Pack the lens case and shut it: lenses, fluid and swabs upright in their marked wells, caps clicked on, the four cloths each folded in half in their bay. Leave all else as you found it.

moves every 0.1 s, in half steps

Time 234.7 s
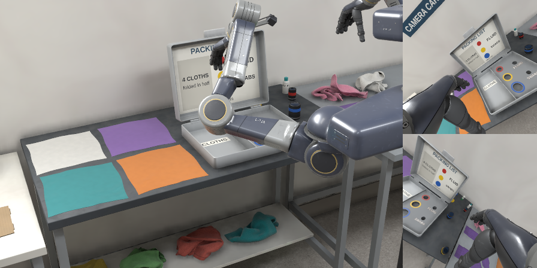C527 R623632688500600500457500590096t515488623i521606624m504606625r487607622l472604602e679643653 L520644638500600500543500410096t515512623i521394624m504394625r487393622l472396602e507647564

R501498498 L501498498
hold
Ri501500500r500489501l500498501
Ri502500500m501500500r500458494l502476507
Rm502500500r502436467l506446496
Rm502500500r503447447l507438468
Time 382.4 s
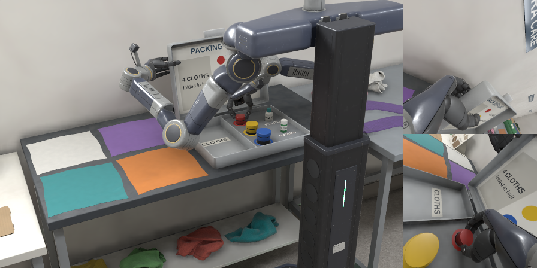C527 R531717714499600500403499525030t515521624i524567625m506566624r490543556l478542551e632684722 L469663721591500542541483410050t515486624i521420625m504421626r487420621l473418609e479689619

hold
R503510497t506546479i495475490
Rt506545481
R503512499t506543482i496476491m499482492
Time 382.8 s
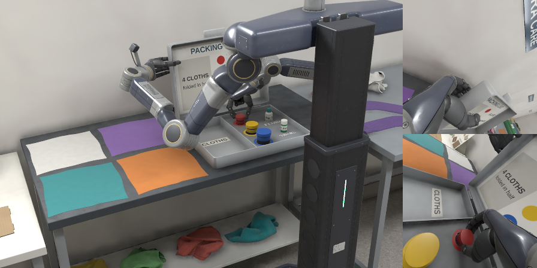C527 R531717714499600500403499525030t514522624i521568625m506566624r490543556l478542551e632684721 L469663721591500542541483410050t515486624i521420625m504421626r487420621l473418609e479689619

R503514499t506541484i499477492m499483493
Rt506539486i499478493m499484494
R503516499t505537487i498479493m499485494
Rt505535488i498480494m500486495
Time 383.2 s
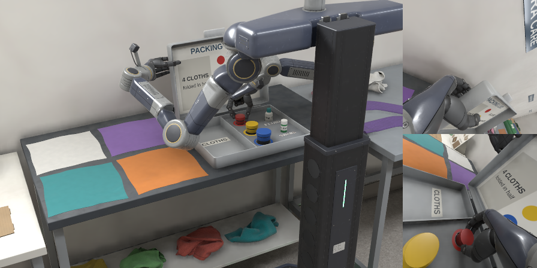C527 R531717714498600500403499525030t515521624i523568625m506565624r490543556l478542551e632684721 L469662721591500542541483410050t515486624i521420625m504421626r487420621l473418609e479689619

R503518499t503534488i499483495m500486494
R503520499
R503520497t504538486i498481494m499484493
R503520497t505542483i497479493m499482492
R503520497t505545481i497478492m499481491
hold
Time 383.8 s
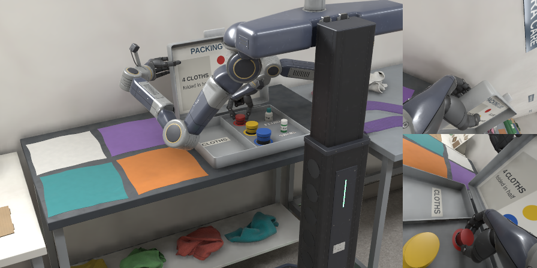C527 R531718714498600500403498525030t514521624i525567625m505565624r490543556l478542551e633685721 L469662721591500542541483410050t515486624i521420625m504421626r487420621l473418609e479689619

R503520499t506545480i496477492
Rt506546480m501480492
hold
hold
R503516497t505542483i498479493m498482492 Lm501500499
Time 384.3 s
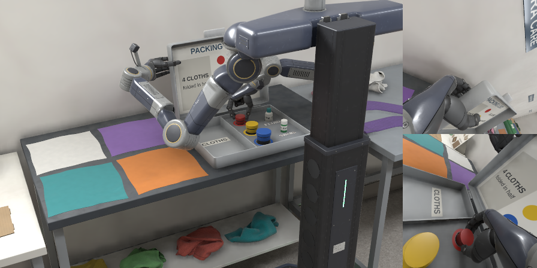C527 R531718715498600500403498525030t514521624i523567625m508565624r490543556l478542551e632685721 L469662721591500542541483410050t515486624i521420625m504421626r487420621l473418609e479689619

R503512497t505538485i498481494m498484493
R503510497t504536487i498482495m498485494
R503506499t504534488i498483495
R503502499t504533489m500486495
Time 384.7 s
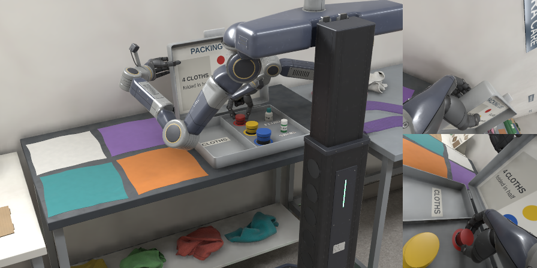C527 R531717714499600500403499525030t514521624i524568625m506565624r490543556l478542551e632684721 L469663721591500542541483410050t515486624i521420625m504421625r487420621l473418609e479689619

R503500499t504532490i498484495m500487495
R503496499t503531490
R503494497
Rt502523494i498488497m500490496r500501499
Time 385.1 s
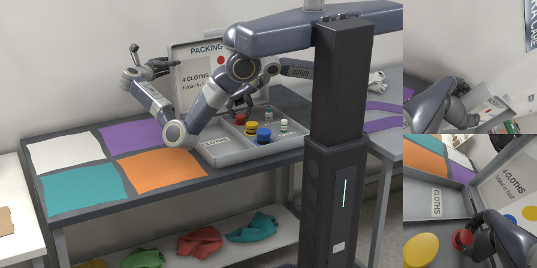C527 R531717714499600500403500525031t514521624i524568625m506566625r490543556l478542551e632684721 L469663721591500542541483410050t515486624i521420625m504421625r487420621l473418609e479689619

Rt502522495i498489497m500491497
hold
Rt502522495
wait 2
R503502499 Lt500503500i500497500m500497500r500497500l500497500
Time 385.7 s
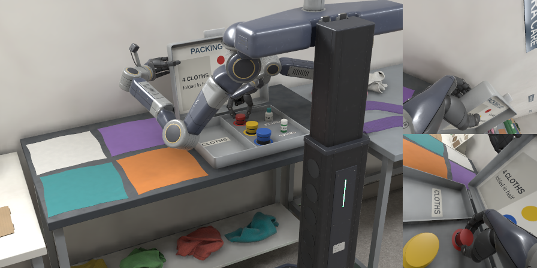C527 R531717714499600500403499525031t514521624i524568625m507566625r490544556l478542551e632684721 L469663721591500542541483410050t515486624i521420625m504421625r487420621l473418609e479689619

R503504499 Lt500504500i500496500m500495500r500496500l500496500
Lt500506500i500495500m500494500r500495500l500495500
hold
Li500498500
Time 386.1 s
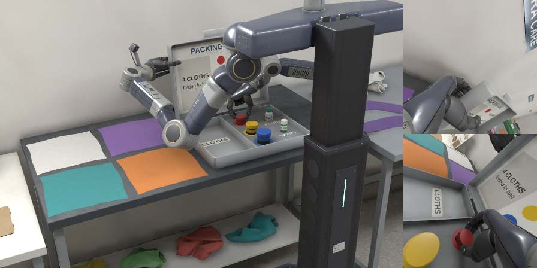C527 R531717714499600500403499525031t514521624i524568625m507566625r490544556l478542551e632684721 L469663721591500542541483410061t514491624i521416625m504415625r487415621l472412609e479689619

Rt501517496i499491498m500493497 Lt501503500i500497500m500497500r500496500l500497499
Rt500506499i499497499m500498499 Lt501503500i500496500l501499500
Rt500499500i500501500m500501500 Li500497500
Rt500498500i500502500m500502500 Ll500499500
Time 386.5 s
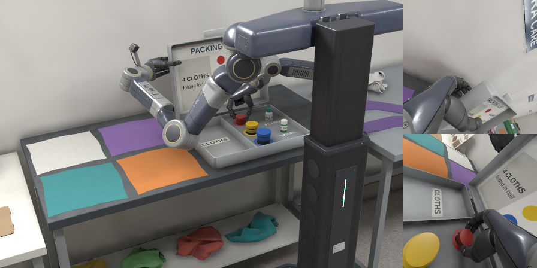C527 R531717714499600500403499525034t514519624i524569625m507567625r490544556l478542551e632684721 L469663721591500542541483410067t515494624i521412625m504412625r487411621l473411609e479689619

Rt500497500i500503500m500503500 Lt500501500
Ri500503500m500503500
Rt500498500
Rt500501500m500504500r500498504l500499503
Rt501499500i500505500m500507500r500499503 Lt500502500i500498500m500497500r500498500l500498499
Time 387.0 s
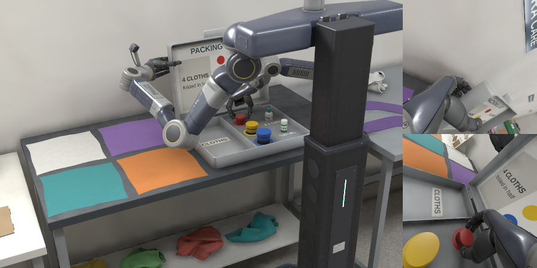C527 R531717714499600500403499525040t514517624i524572625m507572625r490542557l478541552e632684721 L469663721591500542541483410068t515495624i521412625m504412625r487411621l472410609e479689619

Rt501497500i500507500m500508500r500498507l501498506
Rr500499504l501499503
Rr500500504
Rr500500502l500500502
Rr500500502
Rr500500502
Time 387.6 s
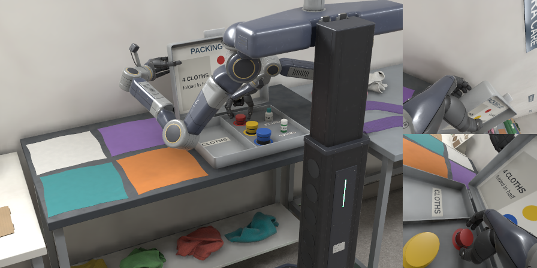C527 R531717714499600500403499525050t515514624i524579625m507579625r490541564l478540558e632684721 L469663721591500542541483410072t515496624i521410625m504409625r487410621l473411609e479689619

Rr500500502l500500502
Rr500499501
Rr500499501
Rl501500501
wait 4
L504498500
hold
hold
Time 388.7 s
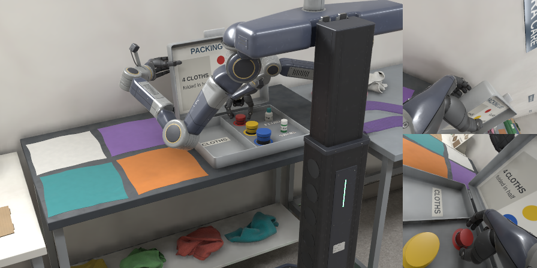C527 R531717714499600500403499525050t515514624i524579625m507579625r490540566l479539560e632684721 L469663721591500542541483410072t515496624i521410625m504409625r487410621l473411609e479689619

hold
R501492498 L487498490e492490494
R501486498m500501500 L471498481
R503480499 L454498474
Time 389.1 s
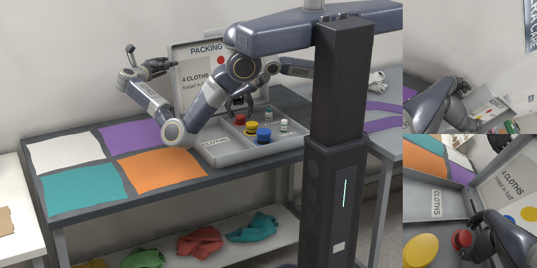C527 R531715714499600500403499525051t515514624i524579625m507579625r490540566l479539560e632684722 L465663719591500542541483410072t515496624i521410625m504409625r487410621l473411609e478687618

R503474499 L444500472
R503470499 L450498474502504505500
R503472499i500501500e491484516 L461498479504508510500
R503476499 L468498482507512514500
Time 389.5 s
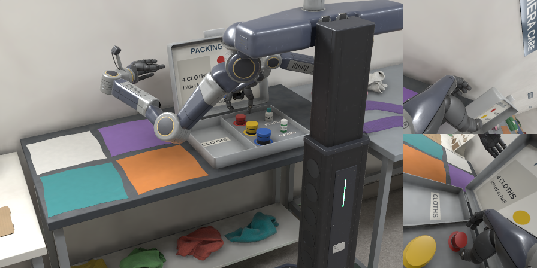C527 R531709714499600500403499525051t515514624i524580625m507580625r490540566l479539560e630681724 L454663713592504538538487408072t515496624i521410625m504409625r487410621l473411609e473683619

R503480499t500499500m500501500 L475500483507516518500
R503484499500498500500 L480502481509516519500
R502486496500494500500i499501500 L483504478509516519500
R502488494500490500500t500499500m500501500 L486508477509516521500
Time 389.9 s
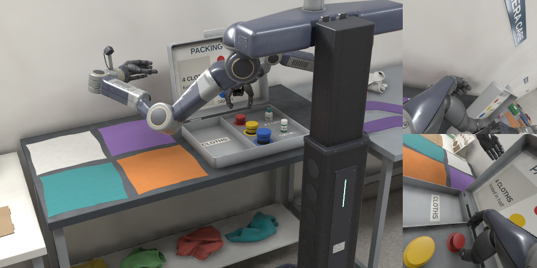C527 R531706714500600500402500522053t515513624i524580625m507581625r490540566l479539560e629679726 L449664709595515527528498404072t515496624i521410625m504409625r487410621l473411609e467676623

R504490491500490500500t500499500i500502500 L489508476509518521500
R502490490500492500500 L491510475509518519500
R503490488500490500500t500498500m500501500 L494512474511516520500
R503492484500490500500i500501500 L496512474510516522500
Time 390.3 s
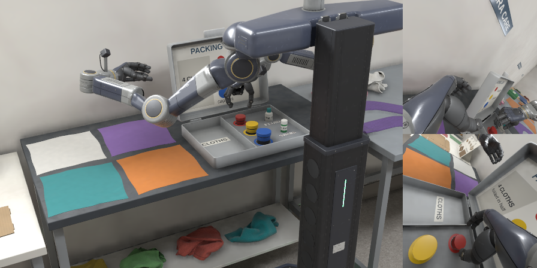C527 R531704712500600500401500514055t515512624i524582625m507581625r490540566l479539560e629678727 L446668703594528516514509401072t515496624i521410625m504409625r487410621l473411609e464671625

R503492482500490500500m500502500 L498514473509516521500
R503492482500490500500 L498514473509516521500
R503492482500492500500t500499500i500501500 L500514474509518519500
R504492480500492500500 L502514475509518519500e488476502
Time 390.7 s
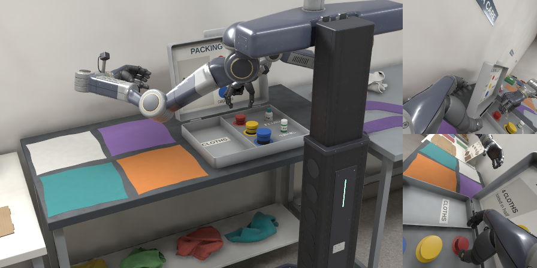C527 R531703708500600500400500507057t515511624i524583625m507583625r490540566l479539560e628677728 L445672697591542507499517401072t515496624i521410625m504409625r487410621l473411609e461667627

R502494479500490500500t500499500i500502500m500501500 L503516473509516521500e490482498
R503494477500490500500t500499500i500501500 L503516473509516521500
R504494476499490502500t500499500i500501500 L504514476509516519500
R503496477499490502500t500499500 L505514478509516519500
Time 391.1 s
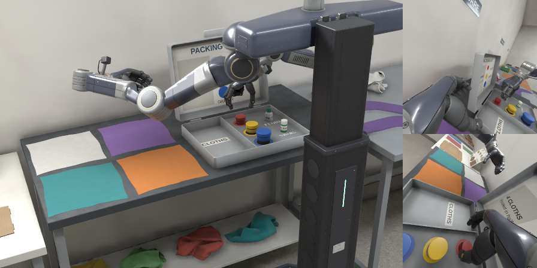C527 R531701703499600500400499499059t515510624i524584625m507584625r490540566l479539560e627677728 L445676691583555499484523404072t515496624i521410625m504409625r487410621l473411609e460664626

R505496478500490500500t500499500i500501500m499501500 L505514478509516521500
R505496478500492500500t500499500 L505514478509518521500e492484492
R504498480500492500500t500499500i500501500m500502500e495494507 L504514480509518519500e490478487
R504498480500490500500t500499500i500501500 L504512480509516519500e493482486
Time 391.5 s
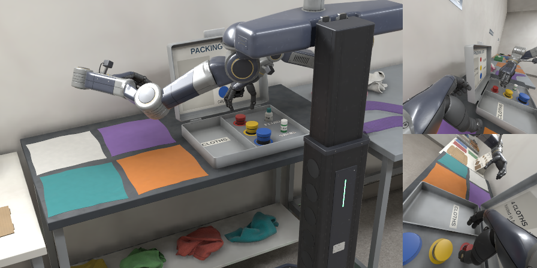C527 R531701698500600500400500493061t515509624i524585625m506585625r490540566l479539560e626676729 L445681686573567493468526409072t515496624i521410625m504409625r487410621l473411609e459661624

R504498480500490500500t500498500i500501500 L507514479509516521500e495488485
R505500478500490500500t500499500i500501500 L507514479509516521500e497492486
R505500478500490500500t500499500i500501500m500501500 L507514479509516519500e498496488
R504500480500490500500t500499500i500501500 L505516478511516520500e499498487
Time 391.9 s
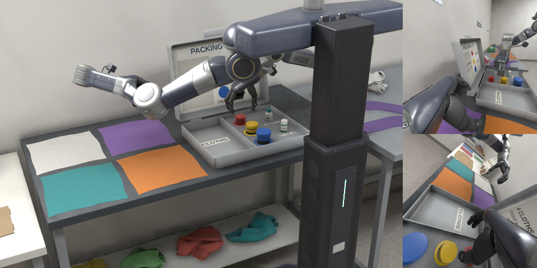C527 R532701694500600500401500485063t515508624i524586625m507586625r490540566l479539560e625676729 L445685682561579490453526416072t515496624i521410625m504409625r487410621l473411609e458660620

R504500480500492500500i500502500m500501500 L507518479509516519500e499496482
R504500480499492502500t500499500i500501500 L507516479509516519500e496490479
R507500479499490502500t500499500i500501500m500501500 L507516479509518519500e499488476
R507500479500490500500t500499500 L509518478509518521500e499492476
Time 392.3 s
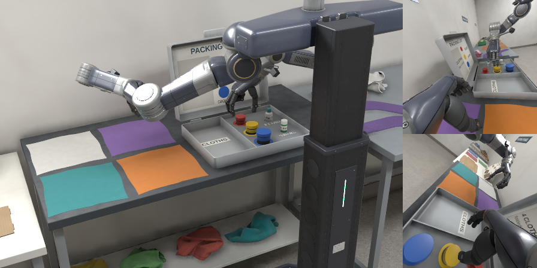C527 R532701690499600500403499478065t515507624i524587625m507587625r490540566l479539560e624676729 L445689677547588489438523425072t515496624i521410625m504409625r487410621l473411609e458658615

R505500478500490500500t500498500i500501500m500502500 L509518478509516521500e504496471
R505500478500490500500 L507518479509516519500e502488470
R508500477500492500500i500501500 L509518480509516519500e502488470
R508502477500492500500i500501500 L509520478509516519500e505496472
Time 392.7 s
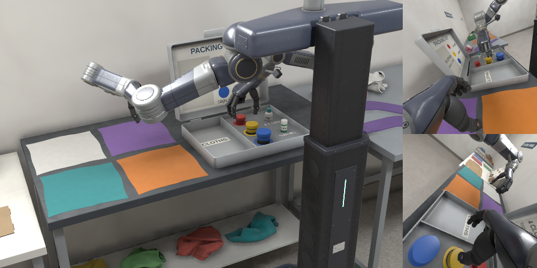C527 R533702685500600500404500471068t515505625i524588625m507588625r490540566l479539560e623676729 L446694673531595490426517435072t515496624i521410625m504409625r487410621l473411609e458656608

R508502477500490500500t500499500i500501500m500501500 L511520479509516519500
R506502476500490500500 L511520479511516520500
R506504476500490500500t500499500i500501500 L511522479511516520500
R506504476500490500500t500499500 L511522479509516519500
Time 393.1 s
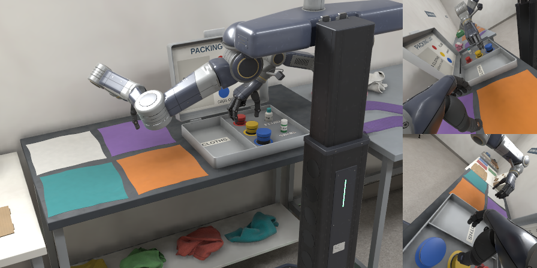C527 R534702680500600500407500463070t515505625i524589625m507589625r490540566l479539560e621676729 L447700668515599495417510446072t515496624i521410625m504409625r487410621l473411609e461658601

R508504477500492500500t500499500i500501500m500501500 L511522479507516518500
R507502479499492502500 L512518481507514518500
R506502481499494502500 L511516485506512516500
R505502487500496500500 L509512489504510510500
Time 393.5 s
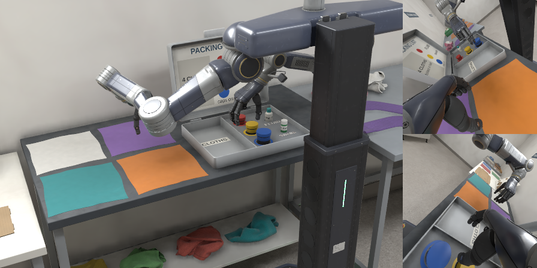C527 R535703675500600499409499459071t515504625i524589625m507590625r490540566l479539560e620677728 L449704665502600499411502455072t515496624i521410625m504409625r487410621l473411609e465661595

R504502491500496500500 L508506492504506506500
L504502495
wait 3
Li500499500
Lt500504501i501495501m500498501r500507499l499498499
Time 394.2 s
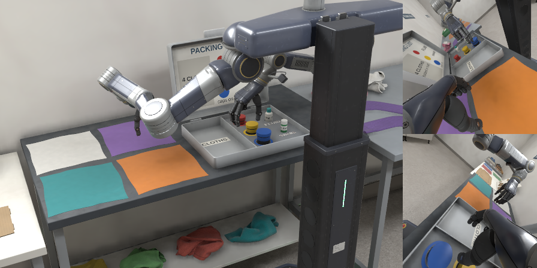C527 R535704675500600499410499457071t515504625i524589625m507590625r490540566l479539560e620677728 L449705664501600500410501457072t515497624i521410625m504409625r487410621l473411609e466662594

Lt500509500i502489500m501492501r501531490l501516502
Lt500513499i502488499m501487500r502548466l505542489
Lt500512498i502491499m502487500r503541450l507549463
Li501494499l504531449
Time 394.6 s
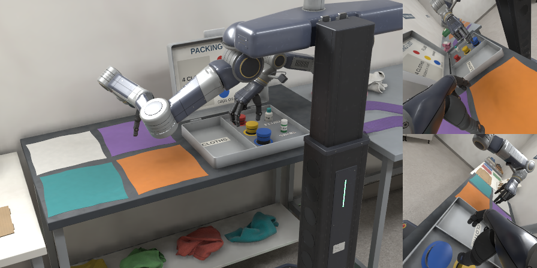C527 R535704675500600499410499457071t515504625i524589625m507590625r490540566l479539560e620677728 L449705664501600500410501457096t515509624i523397625m505397626r489457590l479454600e466662594

Lr501504480l500506463
Lr500500495l499497483
Lr500500498
Lr500499496l500500497
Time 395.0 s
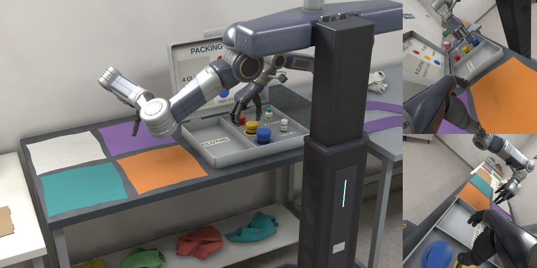C527 R535704675500600499410499457071t515504625i524589625m507590625r490540566l479539560e620677728 L449705664501600500410501457096t515513623i524394624m506394626r490460570l479461561e466662594

L504498500r500500498
L506498502r500500498 B500502500
L507498503r500500499
L507500503 B499503500
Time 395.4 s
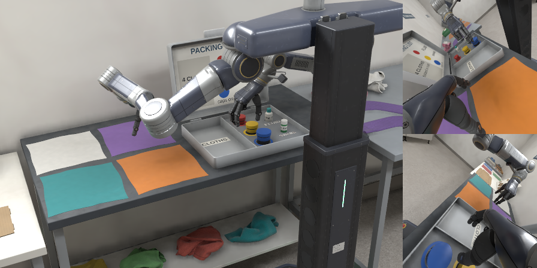C527 R535703675500600499410499457071t515504625i524589625m507590625r490540566l479539560e619677728 L449705664501600500410501457096t515513623i524394624m506394626r490460567l478461560e465662594

L507500503e496494500 B499504500
L511498505 B499505500
L511496505 B499505500
L512498507 B498506500
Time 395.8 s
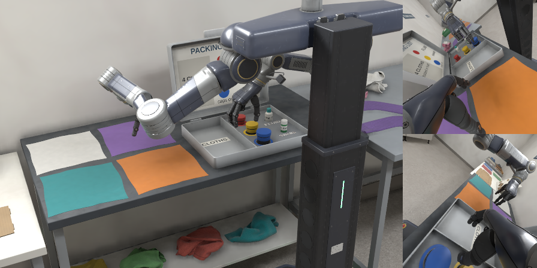C527 R533704673500600499410499457071t515504625i524589625m507590625r490540566l479539560e617677727 L449705664501600500410501457096t515513623i524394624m506394626r490460567l478461560e463662593

L514498508 B498507500
L514498508 B498507500
L514498508 B499508500
L518500510 B498509500
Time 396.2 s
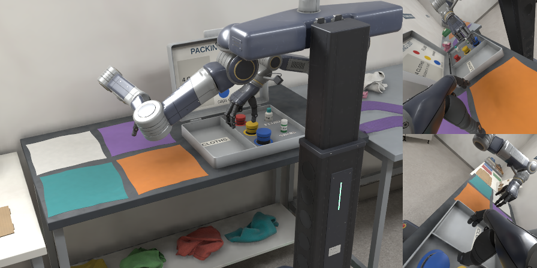C527 R530703671500600499410499457071t515504625i524589625m507590625r490540566l479539560e615677725 L449705664501600500410501457096t515513623i524394624m506394626r490460567l478461560e461662591

L517500511 B498509500
L517498511 B498509500
L519496510 B498510501
L521498513 B497511501
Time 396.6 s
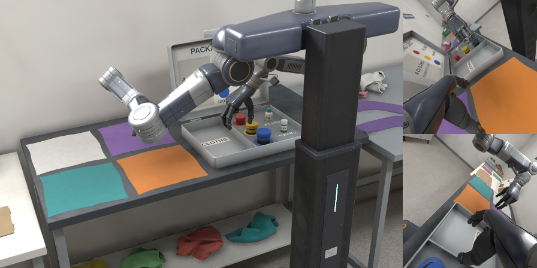C527 R527704669500600499410499457071t515504625i524589625m507590625r490540566l479539560e611677722 L449705664501600500410501456096t515513623i524394624m506394626r490460567l478461560e457664589

L522500514 B497512500
L522500514 B497512500
L522498514 B498513500
L523498516e497498507 B497513500
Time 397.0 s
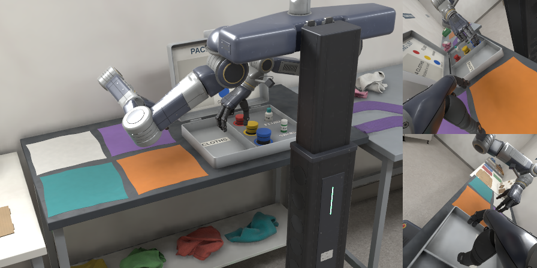C527 R522703665500600499410499457071t515504625i524589625m507590625r490540566l479539560e607677719 L449705664501600500410501456096t515513623i524394624m506394626r490460567l478461560e453665587

L525498517 B497514500
L526498515 B497514500
L525498517 B497514500
L525498517 B497514500
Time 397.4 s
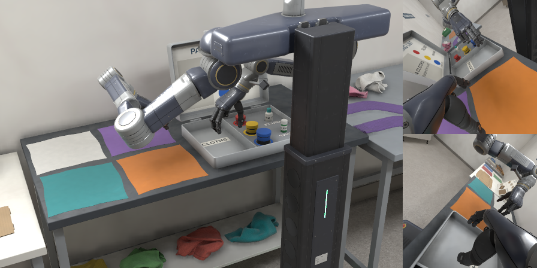C527 R517704661500600499410499457071t515504625i524589625m507590625r490540566l479539560e602677715 L449705664501600500410501456096t515513623i524394624m506394626r490460567l478461560e448665585

L527498518 B497515500
L527498518 B497516500
L527498518 B496516501
L529500519e494498515 B496516501
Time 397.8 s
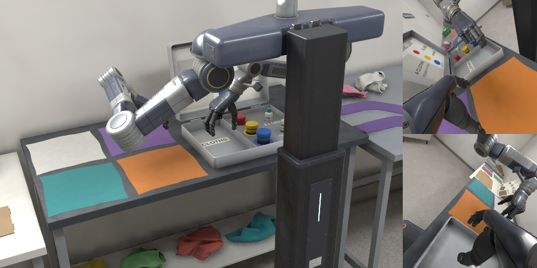C527 R512704657500600499410499457071t515504625i524589625m507590625r490540566l479539560e596677710 L449705664501600500410501456096t515513623i524394624m506394626r490460567l478461560e442667583

L529498519 B496516500
L528498521 B497516500
L530498521 B497516500
L530498521 B496516500
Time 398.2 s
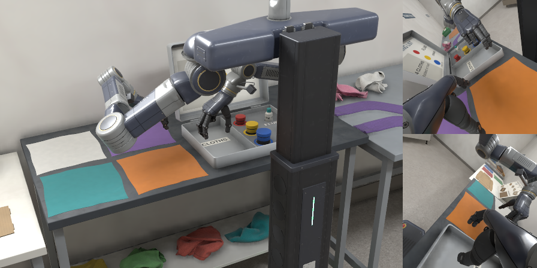C527 R506703652500600499410499457071t515504625i524589625m507590625r490540566l479539560e590677706 L449705664501600500410501456096t515513623i524394624m506394626r490460567l478461560e435667582

L529498519 B496517500
L530498517 B496517500
L529500519 B497517500
L528500521 B497517501
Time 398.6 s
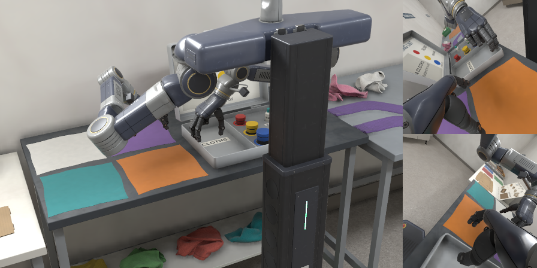C527 R500703647500600499410499457071t515504625i524589625m507590625r490540566l479539560e584677701 L449705664501600500410501456096t515513623i524394624m506394626r490460567l478461560e429668581

L530498521e493496521 B496516501
L528498521 B496516500
L529498519 B496516500
L529498519 B497516500
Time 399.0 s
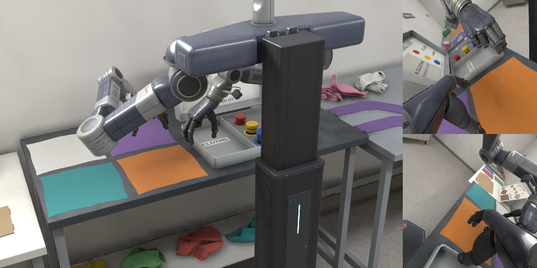C527 R494703643500600499410499457071t515504625i524589625m507590625r490540566l479539560e578677696 L449705664501600500410501456096t515513623i524394624m506394626r490460567l478461560e422668581

L529498519 B497516500
L527498518 B497516500
L526500520 B496516500
L527498518 B496515500
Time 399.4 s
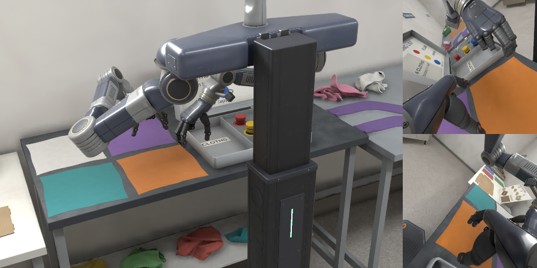C527 R488704638500600499410499457071t515504625i524589625m507590625r490540566l479539560e572677692 L449705664501600500410501456096t515513623i524394624m506394626r490460567l478461560e416669581

L528498516 B497515501
L528498516 B497515501
L525500519e497492523 B497514500
L523500518 B497513500
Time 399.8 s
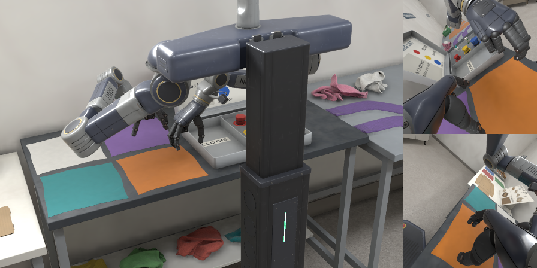C527 R483703634500600499410499457071t515504625i524589625m507590625r490540566l479539560e567677688 L449705664501600500410501456096t515513623i524394624m506394626r490460567l478461560e410668582

L524498515 B497513500
L524498515 B497513500
L522498514 B497513500
L521498513 B497512500
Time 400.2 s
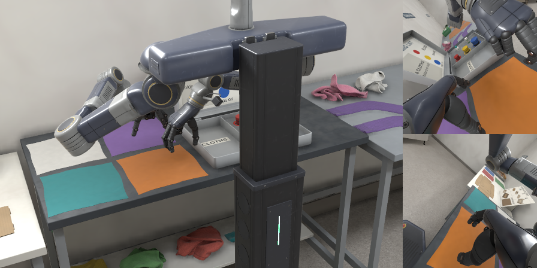C527 R478703630500600499410499457071t515504625i524589625m507590625r490540566l479539560e563677684 L449705664501600500410501456096t515513623i524394624m506394626r490460567l478461560e406668582

L519498512 B498511500
L519498512 B498510500
L519500512 B498510500
L519500512 B498510500
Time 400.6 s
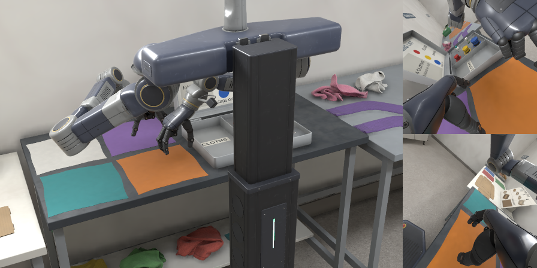C527 R474704627500600499410499457071t515504625i524589625m507590625r490540566l479539560e559677681 L449705664501600500410501456096t515513623i524394624m506394626r490460567l478461560e403668583

L516498509 B498509501
L514498508 B498508501
L514498508 B498507500
L514498508 B498507500
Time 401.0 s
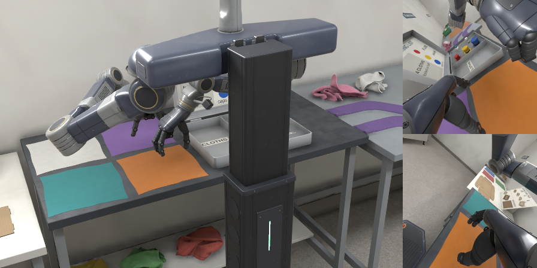C527 R471704625500600499410499457071t515504625i524589625m507590625r490540566l479539560e556677679 L448705664501600500410501456096t515513623i524394624m506394626r490460567l478461560e400668584

L514500508 B499506500
L511500505 B499506500
L509500504 B499505500
L509498504 B499504500
